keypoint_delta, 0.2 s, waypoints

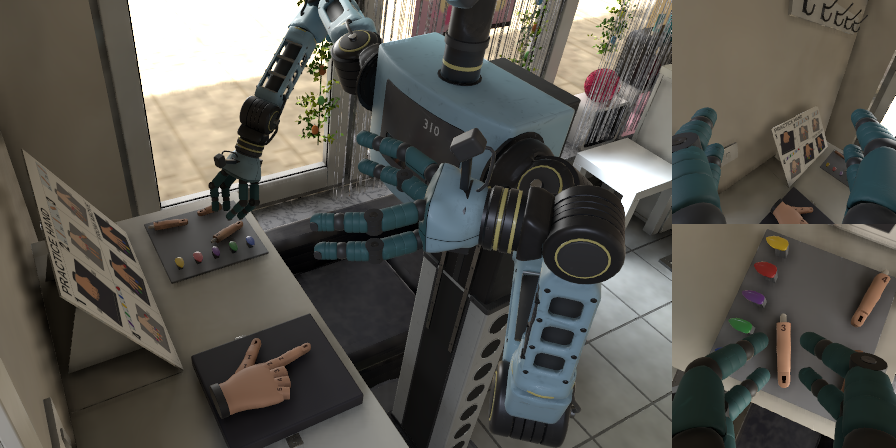R -190 831 1047, -30 88 -38, -79 0 62, 27, tips 19 -21 132, 19 22 131, -19 22 131, -19 -21 131. L 34 353 480, -93 10 34, 33 -11 94, 112, tips 19 66 131, 19 -66 131, -19 -66 131, -19 66 131. Base. Camera 1804, 4 63 77, 100 -6 0

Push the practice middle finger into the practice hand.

R501525500497501503504501497m500500500r500500500 L500500500500500500500500500 B500500500
